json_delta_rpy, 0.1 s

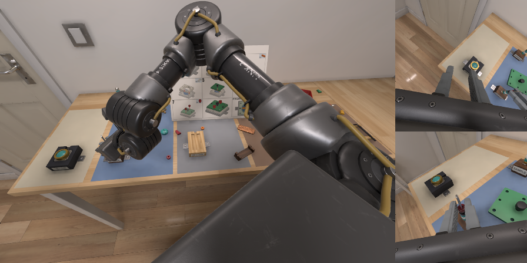R 533 22 99, 75 43 -51, 50 -87 0, 14. L 523 260 256, 68 0 -73, 0 -100 1, 30. Base. Head -35 48. Camera 115 -45 490, 54 -39 -75, -58 -82 0

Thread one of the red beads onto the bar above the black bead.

{"right": {"position": {"x": -0.4, "y": 1.0, "z": -0.6}, "grip": 0.27}}
